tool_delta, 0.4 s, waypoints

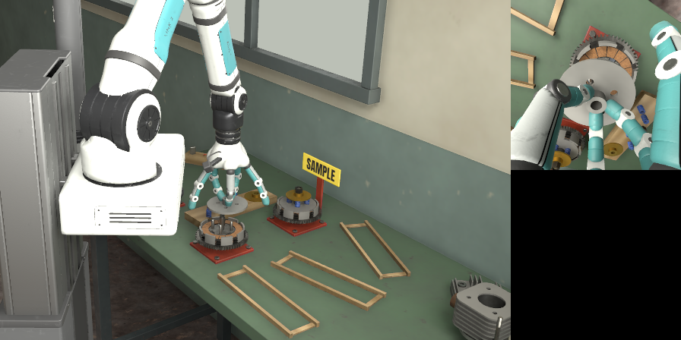R -41 758 1597, 1 100 0, -18 0 98, 20, tips 0 -17 147, 89 -29 145, 10 15 147, -11 15 146, -90 -29 145. Base. Camera 904, 1 39 92, 100 -4 0

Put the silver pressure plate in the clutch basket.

R512510515500501499485t500510495i500500500m495492495r505493496l500500500 B500500500
